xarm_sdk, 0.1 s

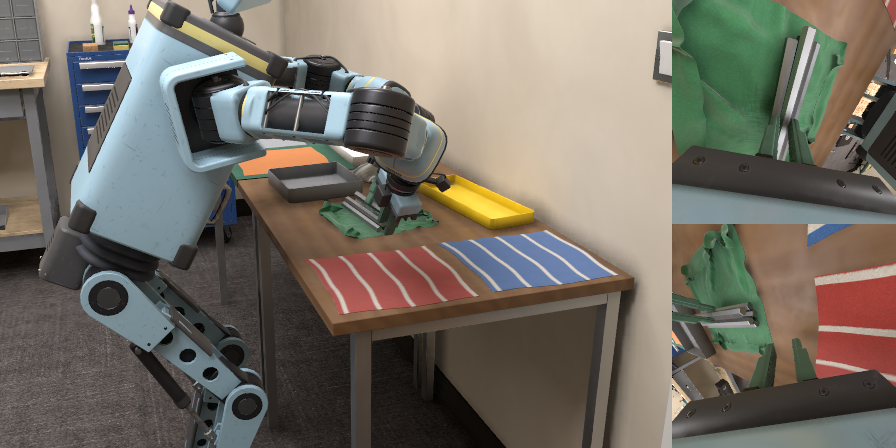R 405 -180 832, -5 53 -85, 7 -84 -53, 23. L 447 10 820, -50 -5 -87, -86 -7 50, 14. Base. Camera -146 -1612 1381, 28 90 -34, 95 -30 -1
right.set_servo_cartesian([404.7, -179.5, 832.1, -147.8, 0.4, 5.3])
right.set_gripper_position(181)
left.set_servo_cartesian([446.9, 9.8, 819.5, 149.9, -0.2, -85.0])
left.set_gripper_position(107)
base.move(0.0, 0.0, 0.0)

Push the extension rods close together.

right.set_servo_cartesian([404.5, -179.4, 832.3, -147.8, 0.4, 5.3])
left.set_servo_cartesian([445.4, 10.0, 818.5, 150.0, -0.1, -85.0])
left.set_gripper_position(0)
